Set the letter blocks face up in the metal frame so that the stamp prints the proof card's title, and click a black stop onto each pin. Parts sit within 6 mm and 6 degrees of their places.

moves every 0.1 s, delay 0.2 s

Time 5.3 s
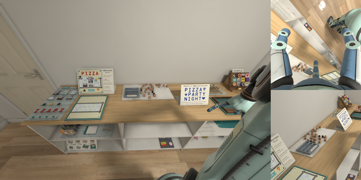C539 R626609324500600500407500463142t500418647i571541647m429541647e560517275

hold
R500497500
R499491501e501491499
R499487501e502484499
R500490502e502485500
R500499500
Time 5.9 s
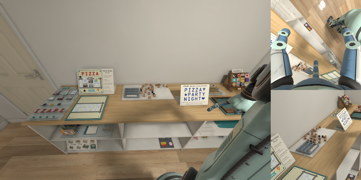C538 R626608325500600500407500463142t500418647i571541647m429541647e560517276

hold
hold
hold
hold
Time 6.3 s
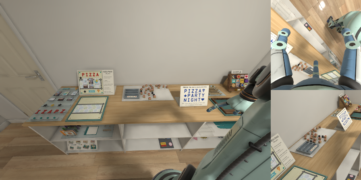C539 R626609324500600500407500463142t500418647i571541647m429541647e560517275

B502499498
B508495491
B519489478
B532481464
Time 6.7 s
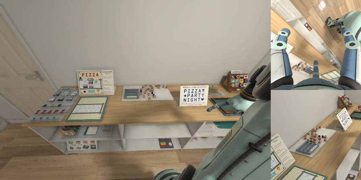C538 R626608324500600500407500463142t500418647i571541647m429541647e561517276

B542474453
B548470446
B551468442
B552467440
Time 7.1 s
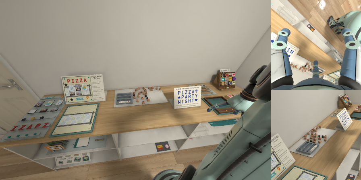C539 R626609324500600500407500463142t500418647i571541647m429541647e561517274

B549469443
B542473451
B533479461
B523486473
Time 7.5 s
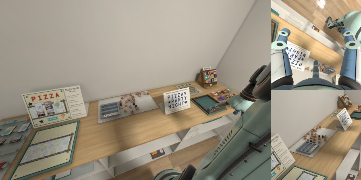C539 R626609324500600500407500463142t500418647i571541647m429541647e561517274

B512494486
hold
hold
R500499498
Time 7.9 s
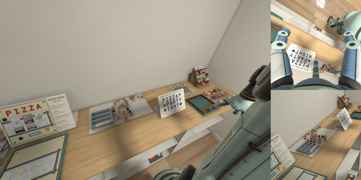C539 R626609324500600500407500463142t500418647i571541647m429541647e561517274

hold
hold
hold
hold
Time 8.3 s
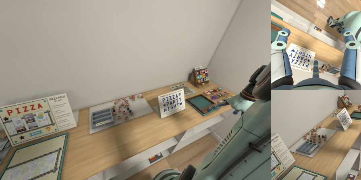C539 R626609324500600500407500463142t500418647i571541647m429541647e560517275

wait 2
Rt500502500i497498500m503498500
Rt500504500i494496501m506496501
Rt500514504i479488506m521488506
Rt500515504i479488505m521488505
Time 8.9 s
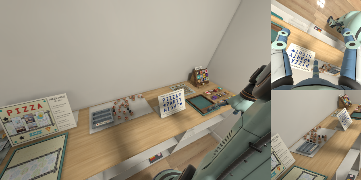C539 R626609324500600500407500463142t500419647i569539647m431540647e561517275

Rt500514503i479488503m521488503
Rt500509501i479488501m521488501
Rt500507500i479488499m521488499
Rt500507499i479488497m521488497
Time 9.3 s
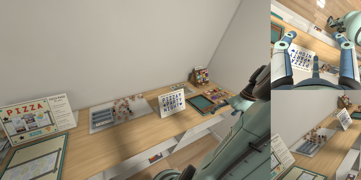C539 R626609324500600500407500463096t500436651i545526652m455526652e561517275

Rt500509498i480489495m520489495
Rt500511497i483490495m517490495
Rt500512497i489494497m511494497
hold
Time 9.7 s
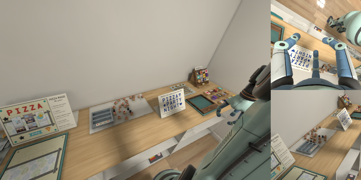C539 R626609324500600500407500463050t500447649i520512649m480512649e561517275

R499501501
R491505506
R481509512501499500500
R469515521501499501500
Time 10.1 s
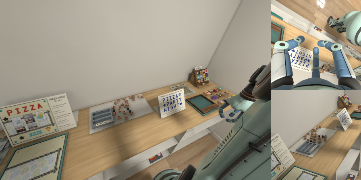C539 R625609325500600500407500463032t500457647i512507647m488507647e560517275

R459520527501499501500
R453524532502498501500
R449524534502498502500
R447525535502498502500
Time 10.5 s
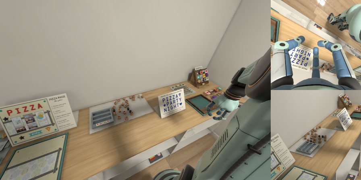C539 R613615333500600501408500461031t500457647i512507647m488507647e558517276

R447525535503499502500
R447525535503499502500
R447524535502498502500
R446525536503498502500
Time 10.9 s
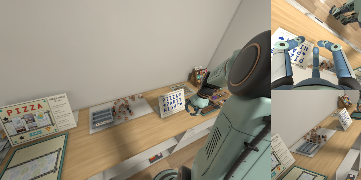C539 R589627350498600504409499459031t500457647i512507647m488507647e554519284

R448524535503498502500
R447523535
R447523536503499502500
R447523536503498502500
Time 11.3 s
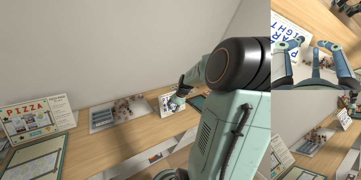C539 R566637365496600506410499456031t500457647i512507647m488507647e551524296

R447522536503498502500
R447521536503498502500
R447521536503498502500
R448520536
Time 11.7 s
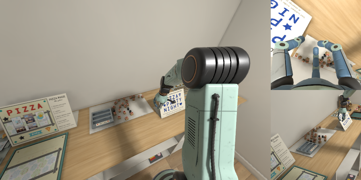C539 R543647381494599509411499454031t500457647i512507647m488507647e543532309

R447520536503498501500
R447519536503498502500
R448518536503498502500
R448518536503499502500
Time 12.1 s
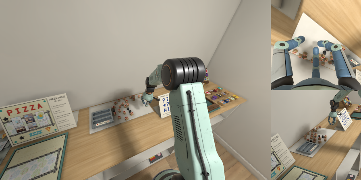C539 R520656396493599511413499451031t500457647i512507647m488507647e534544322

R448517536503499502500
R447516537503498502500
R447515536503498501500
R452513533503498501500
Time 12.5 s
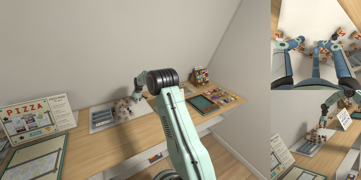C539 R498663412491599514414499449031t500457647i512507647m488507647e523561332

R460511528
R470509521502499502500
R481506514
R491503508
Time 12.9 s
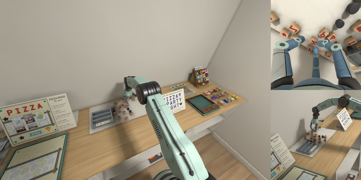C539 R479668425490598516415500447031t500457647i512507647m488507647e514581338

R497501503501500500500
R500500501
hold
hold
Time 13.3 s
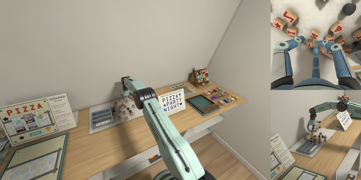C539 R475669428489598517415500447031t500457647i512507647m488507647e513586339

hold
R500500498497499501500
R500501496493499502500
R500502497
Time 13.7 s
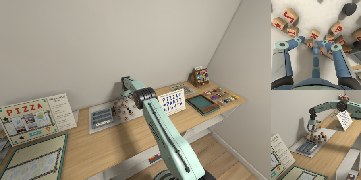C539 R475669428489598517415499447031t500457647i512507647m488507647e513586339

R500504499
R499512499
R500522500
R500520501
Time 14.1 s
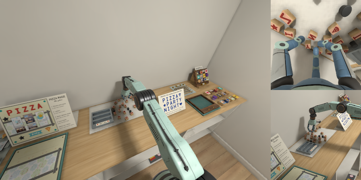C539 R475670427487599511416495446031t500457647i512507647m488507647e513591340

R500514501
R500508500
R500505499
hold
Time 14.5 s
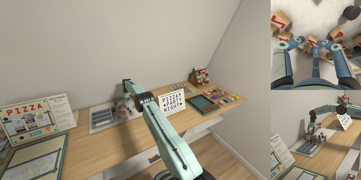C539 R475678427487599511416495446031t500457647i512507647m488507647e513595341

hold
Rt500509500i497498500m503498500
hold
Ri497498500m503498500
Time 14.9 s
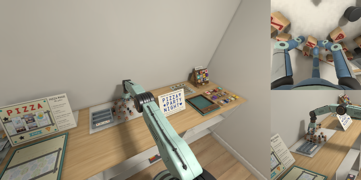C539 R475679426487599511416495446031t500457647i512507647m488507647e513595341

Rt500504500
R500501500t500505499i497498500m503498500
Rt500506498i497497499m503497499
Rt500508497i496496498m504496498
Rt500508497i497495498m503495498
Rt500509497i497495497m503495497
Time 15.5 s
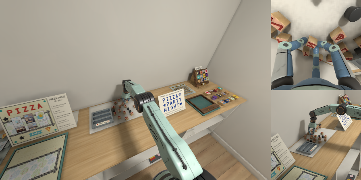C539 R475679427487599511416495446021t500465647i508506647m492506647e513595341

Ri498494496m502494496
hold
hold
R500493500
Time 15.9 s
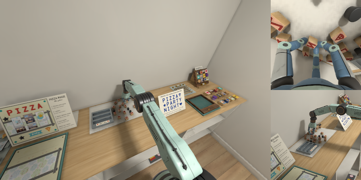C539 R475679426487599511416495446019t500466646i508505646m492505646e513595341

R500486500
R500480500
R500479498499499500500
R497485490499496500500
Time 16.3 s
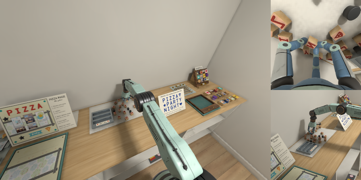C539 R475675426487599511416495446019t500466646i508505645m492505645e513592341

R495493479500492499500
R492497464500486499500
R489498451499481499500
R488499444499478498500
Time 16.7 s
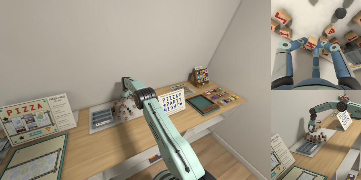C539 R473670420487599510421495439019t500466646i508505645m492505645e512578336

R487500440499476498500
R486500437499475499500
R486500436499475500500
R487500437499475500500
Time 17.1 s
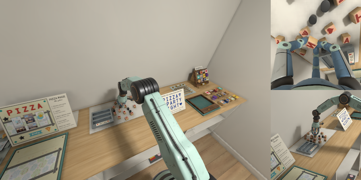C539 R467670395486599505445496416019t500466646i508505645m492505645e509560326

R486500438499475500500
R486500439499475500500
R486500439499475500500
R487501445499478501500
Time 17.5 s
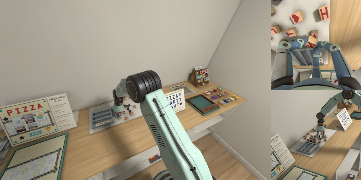C539 R461670368485599499480496402019t500466646i508505645m492505645e506548314

R489503452498481501500
R492505465498486501500
R495507477499491501500
R498511488
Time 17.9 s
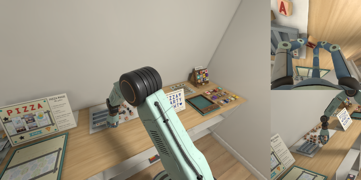C539 R456670345485599494511495401019t500466646i508505645m492505645e503543307

R499515497500499500500
R500518500
R500517501
R500512501
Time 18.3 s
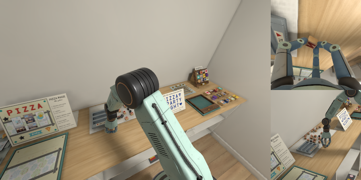C539 R455676341485599493517495402019t500466646i508505645m492505645e501546308

R500507500
R500503500
R500502500
hold
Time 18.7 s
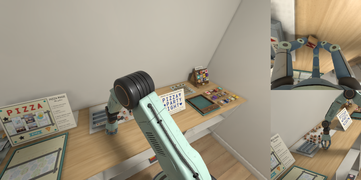C539 R455680341485599493517495402019t500466646i508505645m492505645e499548309

R500501500
hold
R500500500
Rt500491500i504502500m496502500
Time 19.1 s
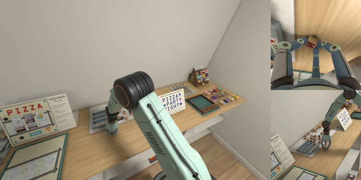C539 R455681341485599493517495402019t500466646i508505645m492505645e499549309

Rt500485500i507504500m493504500
Rt500480499i509505500m491505500
Rt500492500i504502501m496502501
Rt500504500i499499501m501499501
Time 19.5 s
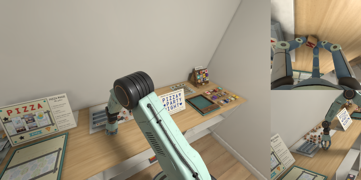C539 R455681341485599493517495402033t500455646i512507645m488507645e499549309

Rt500509501i497498501m503498501
hold
hold
hold
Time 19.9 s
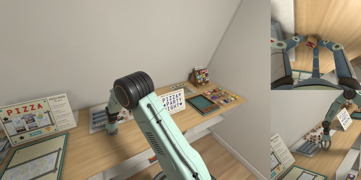C539 R455681341485599493517495402034t500455647i513508646m487508646e499549309

hold
R500493500
R500486500
R500480500
R501477501499501500500
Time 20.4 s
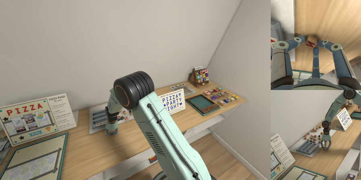C539 R455679341485599493517495402032t500457647i512507646m488507646e500547308

R502483507499508500500
R502491514498517499500
R503496524497528499500
R505498531495537499500
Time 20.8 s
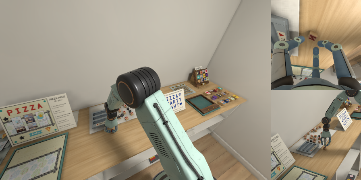C539 R455671343485599493508494401032t500457647i512507646m488507646e503543307

R507498536495543499500
R507499539494547499500
R507499541494549499500
R507499540494549500500
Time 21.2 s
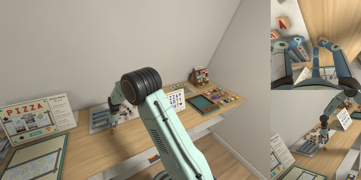C539 R458670357483598496453488412032t500457647i512507646m488507646e506547313

R507498541494549501500
R507499541493549501500
R507500540492549501500
R507500540492549502500
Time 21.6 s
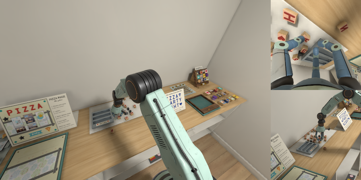C539 R461669375481598499407481468032t500457647i512507646m488507646e508553320

R507500540493549502500
R507500540493548502500
R507501540492548503500
R507501540492548504500
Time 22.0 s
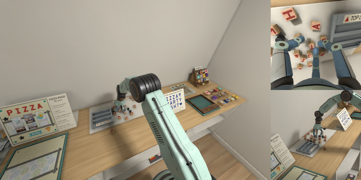C539 R464669392479598502411480540032t500457647i512507646m488507646e511561327

R508502541491549504500
R507502539491547505500
R506503536492543505500
R505504531494537504500
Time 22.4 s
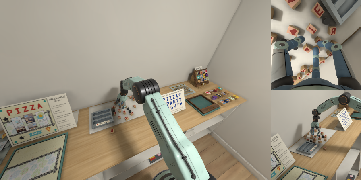C539 R467670410477597505461486591032t500457647i512507646m488507646e513574335

R504505523495528503500
R502504515497518502500
R501503508499509501500
hold
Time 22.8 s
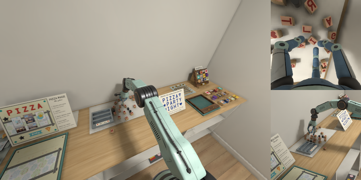C539 R469671421475596508510494599032t500457647i512507646m488507646e514585339

hold
R500500500500500500500
hold
R500500500
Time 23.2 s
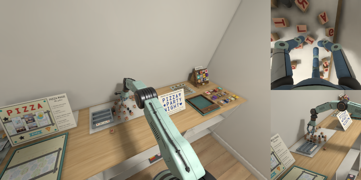C539 R470672423475596509515495599032t500457647i512507646m488507646e514586340

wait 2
R500502500497500501500
R500504500495499501500
R500509500496499500500
R500513500
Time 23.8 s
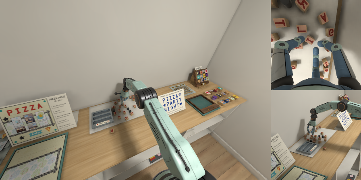C539 R470672423474596506515498599032t500457647i512507646m488507646e515590341

R500514499
R500511500
R500508500
R500505500
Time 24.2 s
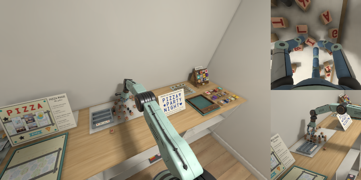C539 R470677423474597504514500599032t500457647i512507646m488507646e515595341

hold
hold
hold
Rt500509500i496498501m504498501
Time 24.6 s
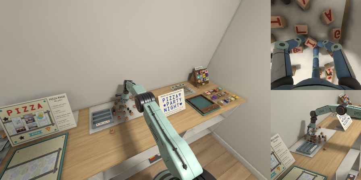C539 R470679422474597504514500599032t500457647i512507646m488507646e514596342

hold
Ri497498500m503498500
Rt500504499
Rt500505499i498498498
Rt500507499i498497498m502498498
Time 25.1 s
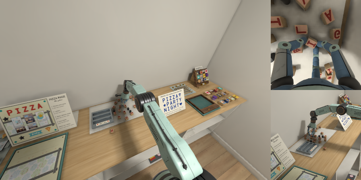C539 R470679422474597504514500599023t500464647i509506647m491506647e514596342

Rt500508499i498496498m502497498
Rt500508498i498495498m502496497
Rt500509498m502495498
Rt500509497i499494499m501494498
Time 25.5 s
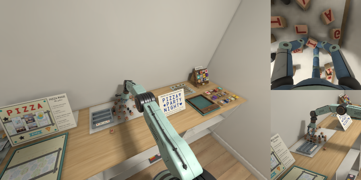C539 R470679423474597504514500599020t500466647i508506646m492506646e514596342

hold
hold
R500494500
R500487500
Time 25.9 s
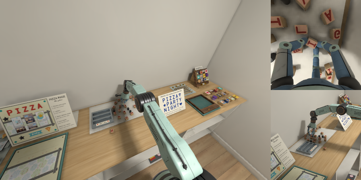C539 R470679423474597504514500599020t500466647i508506647m492506646e515596342

R500481500
R500480499
R499485491500498500500
R499493480500495500500
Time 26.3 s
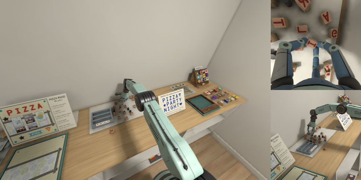C539 R470673423474597504514500599020t500466647i508505647m491505646e515591341

R499497467500493500500
R499498455499490499500
R498498447499488499500
R498499445500488500500
